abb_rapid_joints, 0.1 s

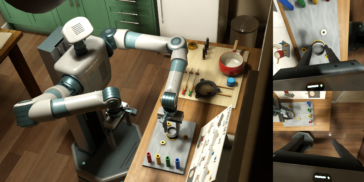R joints -24 133 42 105 130 -88 39, 502 -345 339, 0 0 -100, 0 -100 0, 128. L joints 97 7 -99 87 -83 82 -4, 598 -62 58, 0 0 -100, -99 -14 0, 57. Torso joints 622. Base. Camera 1125 -1001 1588, -41 54 -74, 87 48 -13
T_ROB_R: MoveAbsJ [-24.3,133.3,42.0,105.1,129.7,-88.3,39.2], vmax, fine, tool0;
T_ROB_R: g_MoveTo 128.0;
T_ROB_L: MoveAbsJ [96.8,7.2,-99.5,86.9,-82.7,81.6,-3.6], vmax, fine, tool0;
T_ROB_L: g_MoveTo 57.0;
Set_torso [622.1];
Set_base [0.0,0.0,0.0];

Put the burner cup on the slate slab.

T_ROB_L: MoveAbsJ [95.8,7.3,-100.1,86.8,-83.6,80.8,-3.7], vmax, fine, tool0;
T_ROB_L: g_MoveTo 47.0;
Set_base [0.0,-0.1,0.0];
